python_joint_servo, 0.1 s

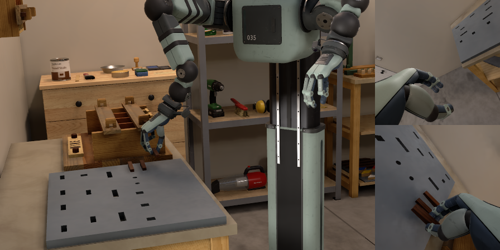R joints 103 6 29 107 57 29 50, 464 -204 70, 0 0 -100, 77 -64 0, 8, tips 12 28 104, 20 47 106, 6 49 106, -9 36 47. L joints 152 22 -25 119 -19 2 -40, 473 348 269, 0 0 -100, -98 19 0, 35, tips 13 -16 104, 20 -63 105, 5 -63 105, -8 -34 55. Torso joints 833. Base. Camera 1725 906 540, -77 -59 -23, -60 80 -5
right.servo_j([1.791, 0.105, 0.509, 1.871, 0.997, 0.500, 0.871])
right.gripper.move(0.008)
right.move_thumb(0.012, 0.028, 0.104)
right.move_index(0.020, 0.047, 0.106)
right.move_middle(0.006, 0.049, 0.106)
right.move_ring(-0.009, 0.036, 0.047)
left.servo_j([2.654, 0.387, -0.437, 2.078, -0.335, 0.029, -0.707])
left.gripper.move(0.035)
left.move_thumb(0.013, -0.016, 0.104)
left.move_index(0.020, -0.063, 0.105)
left.move_middle(0.005, -0.063, 0.105)
left.move_ring(-0.008, -0.034, 0.055)
torso.move(0.833)
base.move(0.000, 0.000, 0.000)

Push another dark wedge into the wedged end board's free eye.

right.servo_j([1.791, 0.106, 0.509, 1.871, 0.997, 0.501, 0.871])
right.gripper.move(0.000)
right.move_thumb(0.013, 0.035, 0.102)
right.move_index(0.019, 0.043, 0.104)
right.move_middle(0.005, 0.046, 0.104)
left.gripper.move(0.034)
left.move_index(0.020, -0.062, 0.105)
